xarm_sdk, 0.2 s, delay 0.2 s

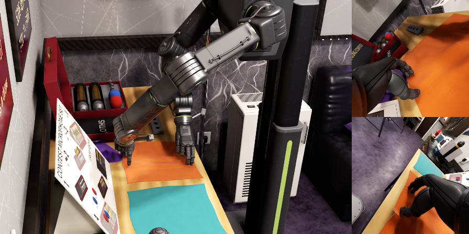R 281 142 13, 0 0 -100, 5 100 0, 46, tips 13 11 104, 20 71 105, 5 68 105, -8 34 55, -18 33 50. L 486 125 18, 0 0 -100, 3 100 0, 40, tips 12 -13 104, 20 -66 105, 5 -66 105, -8 -34 55, -18 -33 50. Base. Camera 615 1487 911, -18 -86 -47, -98 19 3
right.set_servo_cartesian([280.6, 142.4, 12.8, 180.0, -0.2, 176.9])
right.set_gripper_position(483)
right.move_thumb(12.6, 11.0, 104.3)
right.move_index(19.5, 71.1, 105.1)
right.move_middle(5.4, 67.6, 105.1)
right.move_ring(-8.0, 33.9, 55.5)
right.move_little(-18.2, 32.7, 50.0)
left.set_servo_cartesian([486.4, 125.0, 18.3, -179.9, -0.1, 178.3])
left.set_gripper_position(423)
left.move_thumb(12.3, -13.1, 104.2)
left.move_index(20.2, -65.6, 105.2)
left.move_middle(4.9, -66.1, 105.3)
left.move_ring(-7.9, -33.7, 55.0)
left.move_little(-17.6, -32.8, 50.1)
base.move(0.0, 0.0, 0.0)

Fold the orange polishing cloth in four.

right.set_servo_cartesian([281.2, 138.6, 12.1, 180.0, -0.2, 176.9])
right.set_gripper_position(539)
right.move_thumb(12.6, 7.4, 104.3)
right.move_index(19.4, 70.0, 105.5)
right.move_middle(5.4, 71.3, 105.0)
right.move_little(-18.0, 32.7, 50.1)
left.set_servo_cartesian([485.5, 125.7, 18.5, -179.8, -0.2, 178.8])
left.set_gripper_position(471)
left.move_thumb(12.4, -10.6, 104.2)
left.move_index(20.2, -67.9, 105.3)
left.move_middle(4.9, -68.1, 105.3)
left.move_little(-17.4, -32.9, 50.1)
base.move(-0.1, 0.1, 0.0)
